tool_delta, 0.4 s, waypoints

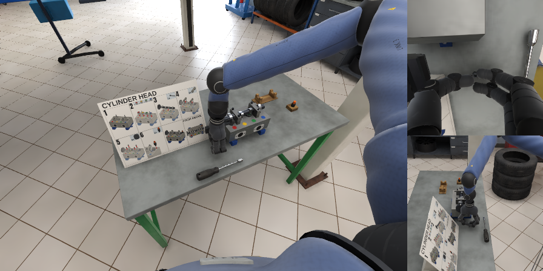R 52 699 528, 0 100 0, 32 0 -95, 0, tips 0 -13 158, 15 12 161, -15 7 158. Base. Head -12 49. Camera 1540, 0 76 65, 100 0 0

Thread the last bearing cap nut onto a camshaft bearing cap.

R506499406500501486499t500504498i500495498m500500500 B500500500
